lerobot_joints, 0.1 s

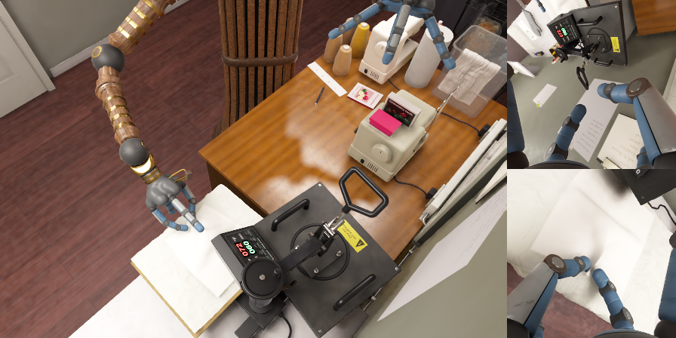R joints 62 60 -85 86 77 -50 67, 850 -305 1025, 54 47 -70, 64 -77 -3, 11, tips 0 -16 180, 146 0 158, 1 15 179, -146 0 158. L joints 80 108 -62 127 -84 58 -146, 650 255 1501, 67 -32 -67, -60 29 -74, 32, tips 0 26 179, 146 0 157, 0 -26 179, -144 0 160. Torso joints 468. Camera 1351 -125 2146, -52 3 -85, 7 100 0
{"right_j1.pos": 61.8, "right_j2.pos": 60.2, "right_j3.pos": -85.0, "right_j4.pos": 86.5, "right_j5.pos": 77.2, "right_j6.pos": -49.8, "right_j7.pos": 67.4, "right_grip.pos": 6, "right_thumb_x.pos": 0.0, "right_thumb_y.pos": -16.0, "right_thumb_z.pos": 180.1, "right_index_x.pos": 146.0, "right_index_y.pos": 0.0, "right_index_z.pos": 157.7, "right_middle_x.pos": 1.0, "right_middle_y.pos": 14.6, "right_middle_z.pos": 179.4, "right_ring_x.pos": -146.0, "right_ring_y.pos": 0.0, "right_ring_z.pos": 157.5, "left_j1.pos": 79.9, "left_j2.pos": 107.6, "left_j3.pos": -62.4, "left_j4.pos": 126.8, "left_j5.pos": -84.2, "left_j6.pos": 58.2, "left_j7.pos": -146.2, "left_grip.pos": 16, "left_thumb_x.pos": 0.0, "left_thumb_y.pos": 26.0, "left_thumb_z.pos": 178.6, "left_index_x.pos": 146.3, "left_index_y.pos": 0.0, "left_index_z.pos": 157.3, "left_middle_x.pos": -0.1, "left_middle_y.pos": -25.7, "left_middle_z.pos": 178.8, "left_ring_x.pos": -143.7, "left_ring_y.pos": 0.0, "left_ring_z.pos": 159.7, "t1.pos": 468.0}

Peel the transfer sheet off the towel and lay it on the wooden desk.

{"right_j1.pos": 61.6, "right_j2.pos": 60.2, "right_j3.pos": -85.2, "right_j4.pos": 86.1, "right_j5.pos": 76.8, "right_j6.pos": -49.7, "right_j7.pos": 67.4, "right_grip.pos": 0, "right_thumb_x.pos": 0.0, "right_thumb_y.pos": -15.9, "right_thumb_z.pos": 178.8, "right_index_x.pos": 146.2, "right_index_y.pos": 0.0, "right_index_z.pos": 157.4, "right_middle_x.pos": 0.1, "right_middle_y.pos": 8.8, "right_middle_z.pos": 179.5, "right_ring_x.pos": -145.3, "right_ring_y.pos": 0.0, "right_ring_z.pos": 157.6, "left_j1.pos": 79.8, "left_j2.pos": 107.6, "left_j3.pos": -62.4, "left_j4.pos": 126.7, "left_j5.pos": -84.2, "left_j6.pos": 58.2, "left_j7.pos": -146.2, "left_grip.pos": 17, "left_thumb_x.pos": 0.0, "left_thumb_y.pos": 26.6, "left_thumb_z.pos": 178.6, "left_index_x.pos": 145.8, "left_index_y.pos": 0.0, "left_index_z.pos": 157.8, "left_middle_x.pos": -0.1, "left_middle_y.pos": -25.6, "left_middle_z.pos": 178.8, "left_ring_x.pos": -146.6, "left_ring_y.pos": 0.0, "left_ring_z.pos": 156.8, "t1.pos": 467.7}
